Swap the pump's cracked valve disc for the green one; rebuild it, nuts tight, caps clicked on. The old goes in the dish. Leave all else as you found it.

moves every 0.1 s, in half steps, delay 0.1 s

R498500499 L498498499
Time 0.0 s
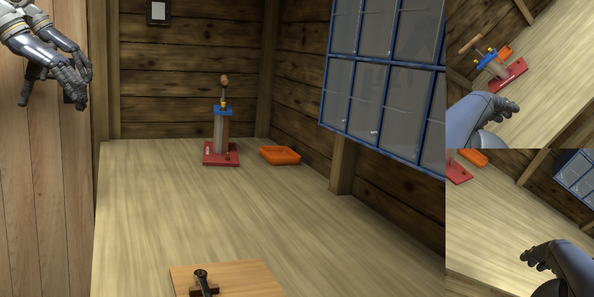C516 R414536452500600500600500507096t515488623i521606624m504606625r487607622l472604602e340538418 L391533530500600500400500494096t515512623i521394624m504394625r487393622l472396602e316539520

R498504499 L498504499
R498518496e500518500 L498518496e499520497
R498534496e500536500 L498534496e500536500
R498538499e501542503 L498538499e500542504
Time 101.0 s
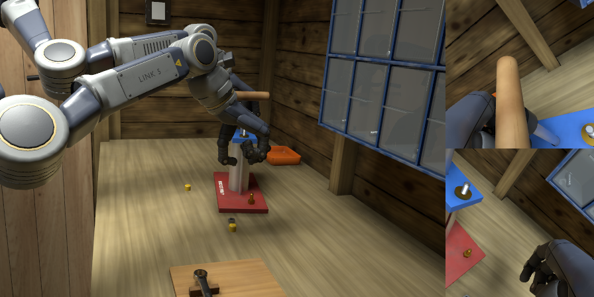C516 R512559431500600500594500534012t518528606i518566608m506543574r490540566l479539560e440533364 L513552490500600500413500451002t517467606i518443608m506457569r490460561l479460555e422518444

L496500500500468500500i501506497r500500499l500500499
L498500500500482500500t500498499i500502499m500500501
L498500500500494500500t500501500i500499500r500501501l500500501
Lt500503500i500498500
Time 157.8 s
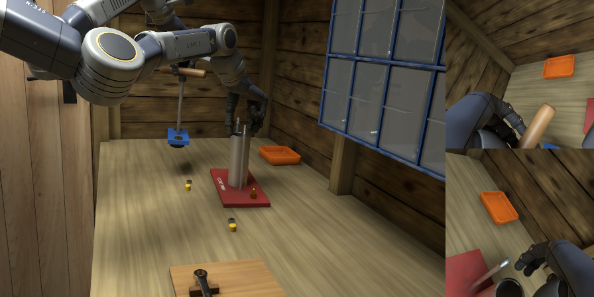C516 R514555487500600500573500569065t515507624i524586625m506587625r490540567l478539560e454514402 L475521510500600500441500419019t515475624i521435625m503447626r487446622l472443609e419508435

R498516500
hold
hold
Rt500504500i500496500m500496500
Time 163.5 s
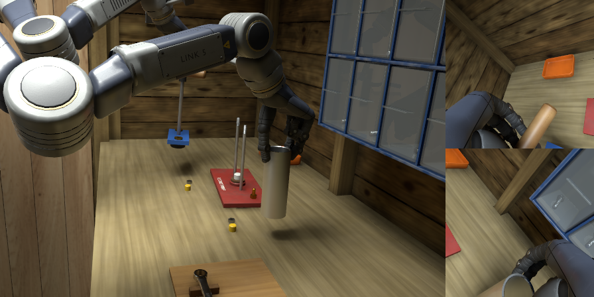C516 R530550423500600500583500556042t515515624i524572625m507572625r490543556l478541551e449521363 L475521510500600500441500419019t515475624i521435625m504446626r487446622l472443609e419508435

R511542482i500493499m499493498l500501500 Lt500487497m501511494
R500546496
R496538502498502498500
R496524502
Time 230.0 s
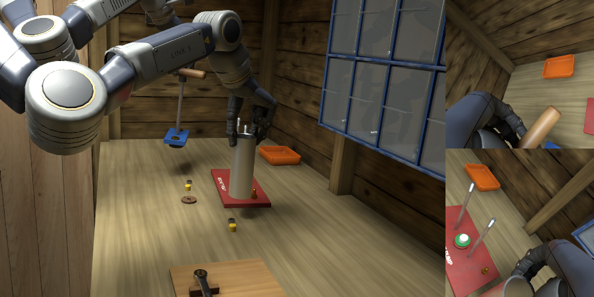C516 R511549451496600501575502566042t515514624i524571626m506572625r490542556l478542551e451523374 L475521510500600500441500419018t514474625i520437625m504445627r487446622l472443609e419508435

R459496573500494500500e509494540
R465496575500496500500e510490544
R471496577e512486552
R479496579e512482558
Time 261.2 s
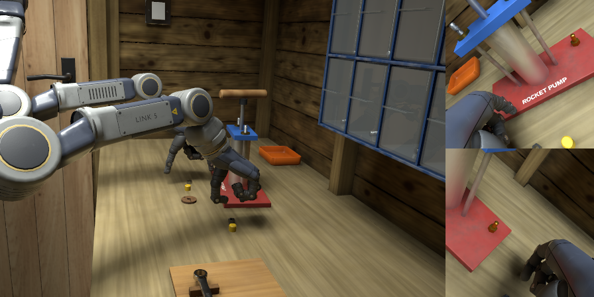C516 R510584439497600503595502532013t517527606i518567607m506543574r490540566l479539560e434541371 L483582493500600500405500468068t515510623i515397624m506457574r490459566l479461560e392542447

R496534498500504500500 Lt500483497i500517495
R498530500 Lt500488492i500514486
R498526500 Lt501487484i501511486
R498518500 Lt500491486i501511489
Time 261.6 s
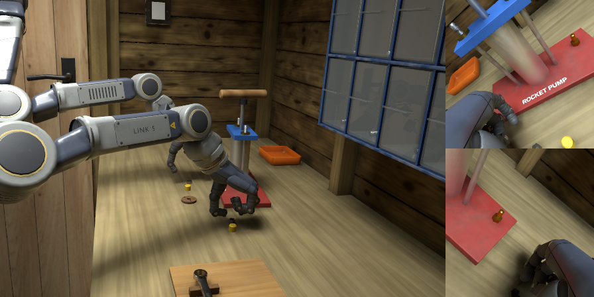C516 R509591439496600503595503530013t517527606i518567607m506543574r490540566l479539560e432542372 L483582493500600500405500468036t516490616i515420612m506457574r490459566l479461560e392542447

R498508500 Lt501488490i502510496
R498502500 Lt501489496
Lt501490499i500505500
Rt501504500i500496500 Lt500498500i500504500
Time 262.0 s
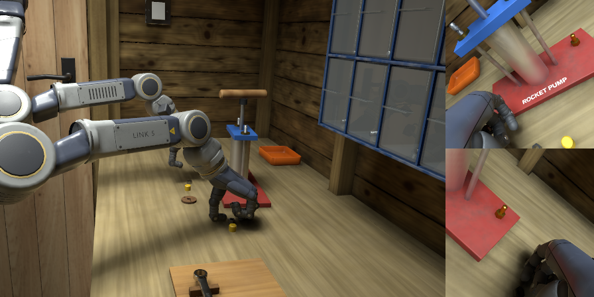C516 R509593439497600503595502530013t517527606i518567607m506543574r490540566l479539560e432542372 L483582493500600500405500468018t517476607i517430608m506457574r490459566l479461560e392542447

Rt501505500 Lt500501500
Ri500495500 Lt500501500
Ri500495500 Lt500497500
Ri501495500 Lt500500499i500502499
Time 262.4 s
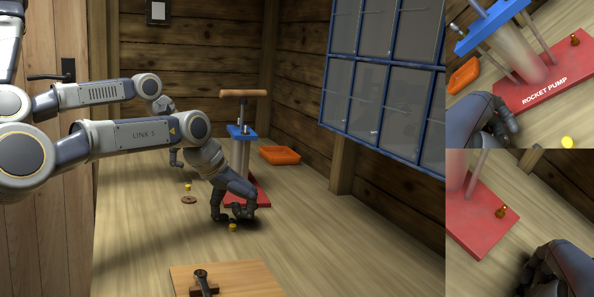C516 R509593439497600503595502530006t518532606i518562608m506543574r490540566l479539560e432542372 L483582493500600500405500468016t517476607i517433608m506457574r490459566l479461560e392542447

Rt500501500i501495500 Lt501497499i501504499m500500499r500500499l500500499
Rt500502500i501495500 Lt500500499i500501499m500500501r500501500l501500500
Rt499503500i500495500 Lt500497499i500502499m500500499r500500499l500500499
Rt500502500i500498500 Lt500499500i499498500m500500501r500500501l501500500
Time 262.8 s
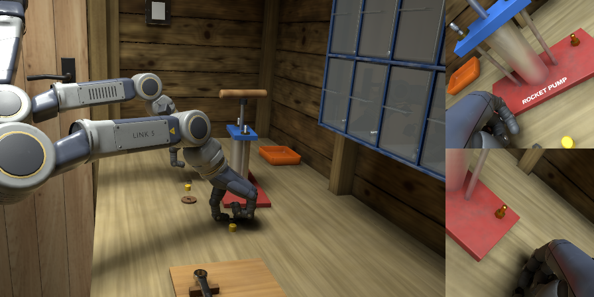C516 R509592439497600503595502530002t518533607i519557608m506543574r490540566l479539560e432542372 L483582493500600500405500468013t517474606i518435607m506457574r490460566l479461559e392542447

Rt500501498i500498498r500500499l500500499 Li500499501
Rt501504497i501496497m500500497r500500497l500500497 Ll500500501
Rl501500497
Rt501505498i501495498m500500497r500500497
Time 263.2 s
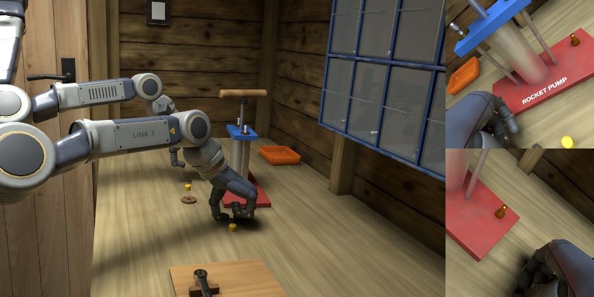C516 R509593439497600503595502530002t518533606i519557608m506543572r490540564l479539557e432542372 L483582493500600500405500468013t517473606i518434608m506457574r490460566l479461560e392542447

Rt500505498m500500497r500500497l501501497
Rm500500497
Rm500500497r500500497
Rm500500497r500500497l500500498
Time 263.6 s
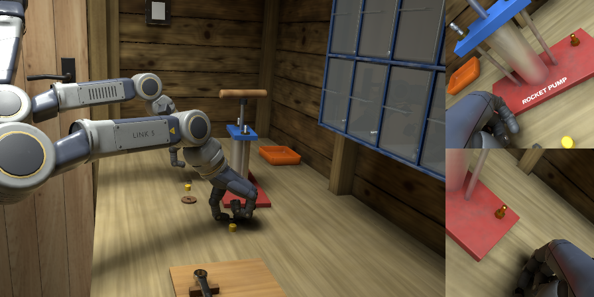C516 R509592439497600503595502530002t518533607i519557608m506543568r490540561l479540555e432542372 L483582493500600500405500468013t517473606i518434608m506457574r490460566l479461560e392542447

hold
Rm500500497r500501497l500500498
R498498500
R498488500
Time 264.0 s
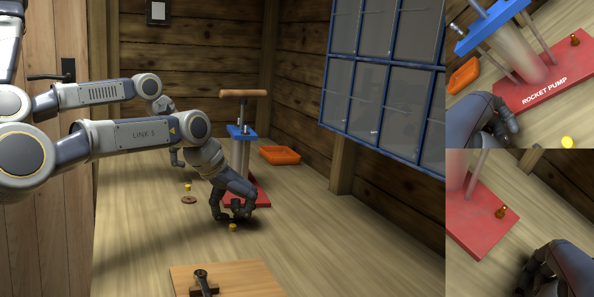C516 R509592439497600503595502530002t518533607i519557608m506544565r490541558l479540552e432542372 L483582493500600500405500468013t517473606i518434608m506457574r490460566l479461560e392542447

R500474500m500501498r499501499l500501499
R500452502e516486493
R500432506500498500500
R503416518500490500500i501495497m500501499r500501499l500501499
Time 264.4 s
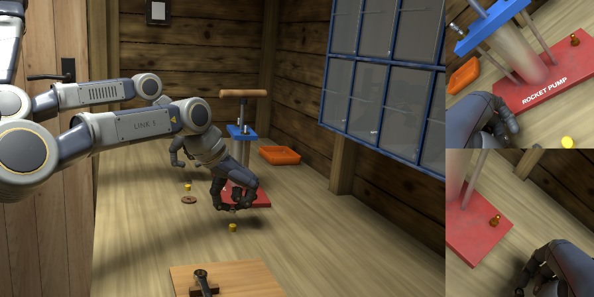C516 R510583439497600503595502531003t518533607i519557608m506545563r490541557l478541551e434540371 L483582493500600500405500468013t517473606i518434608m506457574r490460566l479461560e392542447

R509406532500480500500
R513402538500476500500
R513402540500478500500e556444514
R511402538500478500500
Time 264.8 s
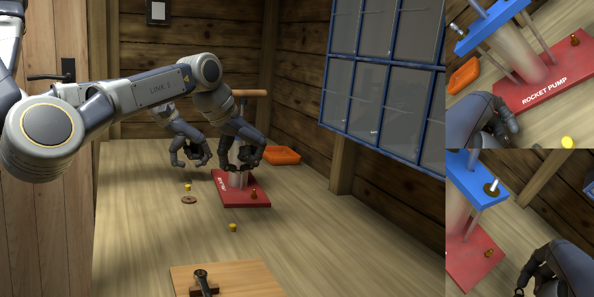C516 R512562447497600502589502545003t518533607i519557608m506545563r490542556l478542551e445531373 L483582493500600500405500468013t517473606i518434608m506457574r490460566l479461560e392542447

R511404540500478500500
R510418548500480500500
R508438562500484500500
R507466578
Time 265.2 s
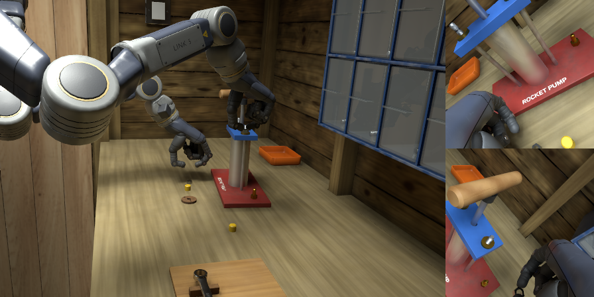C516 R515544458496600501581502558003t518533607i519557608m506545563r490542556l478542551e454519381 L483582493500600500405500468013t517473606i518434608m506457574r490460566l479461560e392542447

R505490586500498500500
R504502572
R502502548
R501500526
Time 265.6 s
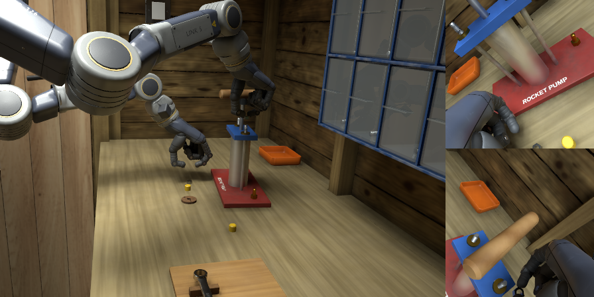C516 R516544473496600501581503559003t518533607i519557608m506545563r490542556l478542551e456513394 L483582493500600500405500468013t517473606i518434608m506457574r490460566l479461560e392542447

R500498514
R498500506
hold
hold
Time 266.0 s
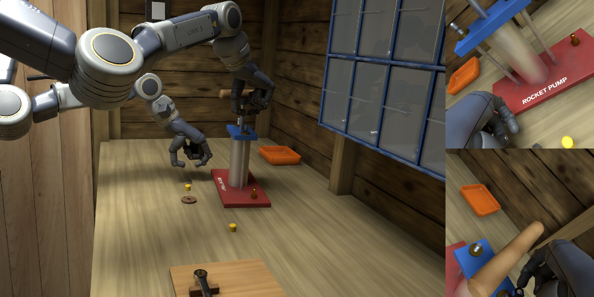C516 R516544475496600501581503559003t518533607i519557608m506545563r490542556l478542551e456513395 L483582493500600500405500468013t517473606i518434608m506457574r490460566l479461560e392542447

hold
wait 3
R498498498e504494496
hold
hold
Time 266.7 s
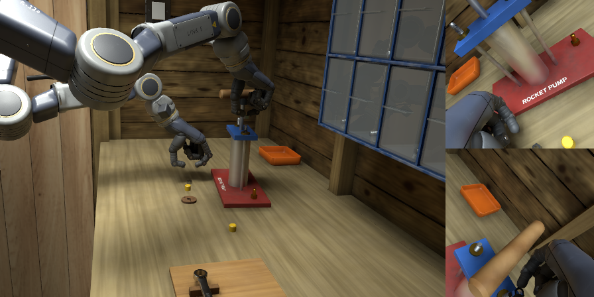C516 R516544475496600501581503559003t518533607i519557608m506545563r490542556l478542551e457512395 L483582493500600500405500468013t517473606i518434608m506457574r490460566l479461560e392542447

hold
R498510504
R498522506
R496522504
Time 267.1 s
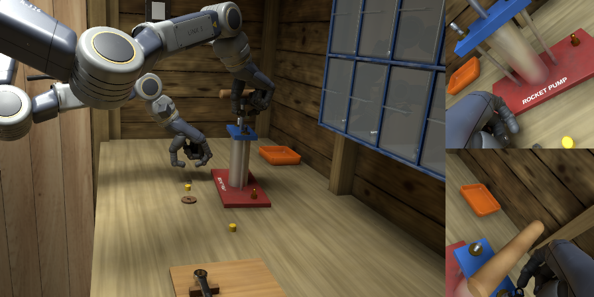C516 R516545476496600501581503559003t518533607i519557608m506545563r490542556l478542551e456513395 L483582493500600500405500468013t517473606i518434608m506457574r490460566l479461560e392542447

R496516502
R498510500
R498510500
R498510500
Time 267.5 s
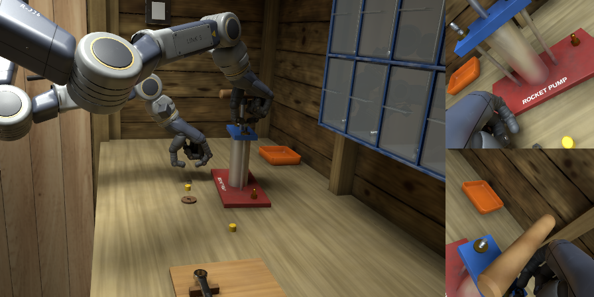C516 R516549476496600501581503559003t518533607i519557608m506545563r490542556l478542551e456514395 L483582493500600500405500468013t517473606i518434608m506457574r490460566l479461560e392542447

R498510500
hold
R496502498
hold
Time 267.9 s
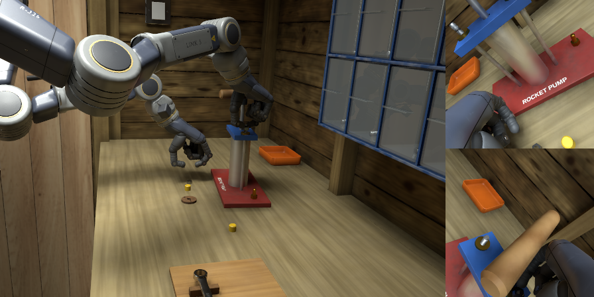C516 R516551476496600501581503559003t517533607i519557608m506545563r490542556l478542551e455515395 L483582493500600500405500468013t517473606i518434608m506457574r490460566l479461560e392542447

hold
R498498500t501503498i501496498r500501500
Rt500501499i500499499
Rt500499500i500501500r500499500
Rt500498500i500502500r500499500
Rt500496501i500504500
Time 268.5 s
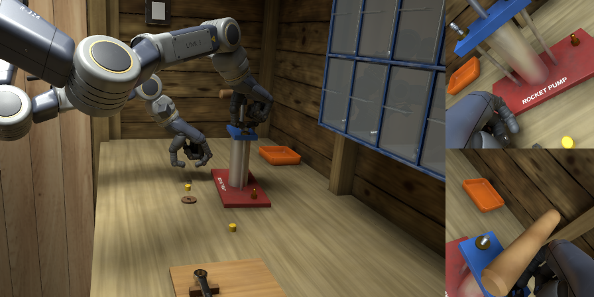C516 R516551476496600501581503559004t518533607i519558608m506545563r490542556l478542551e455515395 L483582493500600500405500468013t517473606i518434608m506457574r490460566l479461560e392542447

Rt500498500i499505500m500499503r500499502l500499502
Rt500500499m500498507r500499503l500499503
Rt500501499m500498507r500499507l501498506
R498498498500502500500m500499507r500499506l500500504
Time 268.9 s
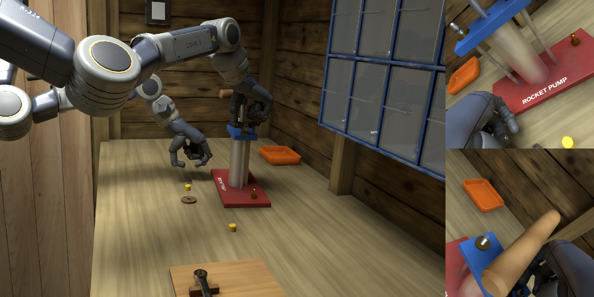C516 R516551476496600501581503559007t518531606i518562608m506543568r490541560l478540554e455515395 L483582493500600500405500468013t517473606i518434608m506457574r490460566l479461560e392542447

R496500490500516500500t500501500m500500505l500500502
R495502482500530500500r500500502l500500502
R495504480500536500500i500499500r500500502
R499502484500536500500m500500501r500500502
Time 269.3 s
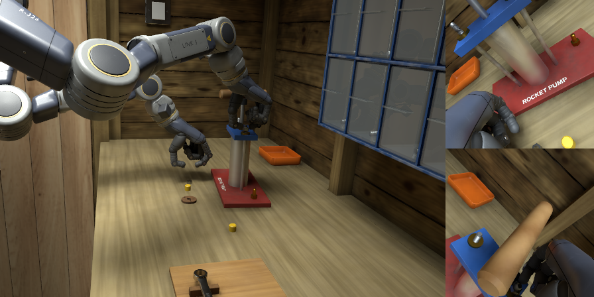C516 R516552473496600502590503543006t518532606i518563608m506543573r490540564l478540557e454517394 L483582493500600500405500468013t517473606i518434608m506457574r490460566l479461560e392542447

R508502504500522500500r500500502l500500501
R517500525l501500501
R511498528
R499496526500500498500
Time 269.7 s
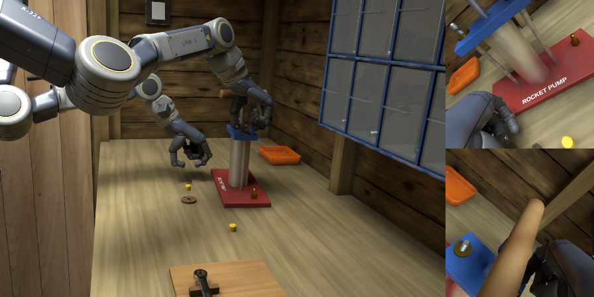C516 R518552475496600502594503533008t515529608i518562608m506543574r490540566l479540559e455515399 L483582493500600500405500468013t517473606i518434608m506457574r490460566l479461560e392542447

R495500528l500499501
R493502526t504503498
R484502505t503504497
R471498483t501502499e497516468
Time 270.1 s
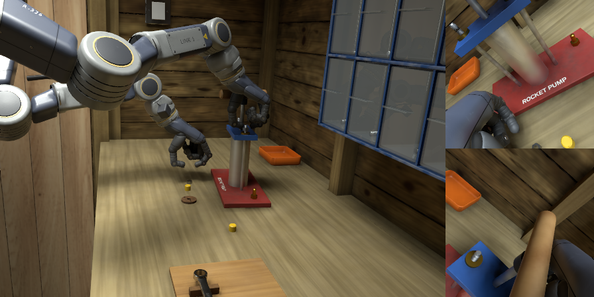C516 R516552479496600502594503533006t518532606i518562608m506543574r490540566l479539559e454515401 L483583493500600500405500468013t517473606i518434608m506457574r490460566l479461560e392542447

R477496471e499512466
R493496474t499499501
R503500474
R509504474t499499500i500496498
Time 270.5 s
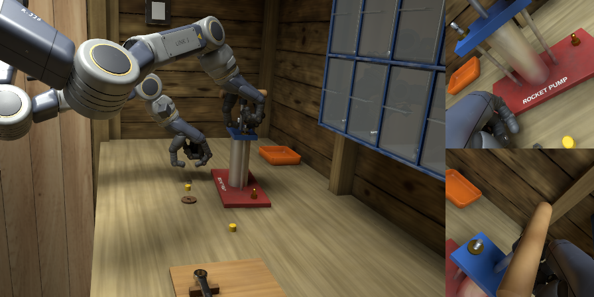C516 R514552475497600503594502534008t518532607i518566609m506543574r490540566l479539559e454517396 L483582493500600500405500468013t517473606i518434608m506457574r490460566l479461560e392542447

R516502495i500495498
R525500515i500496498
R515498527i500499499
R501498526
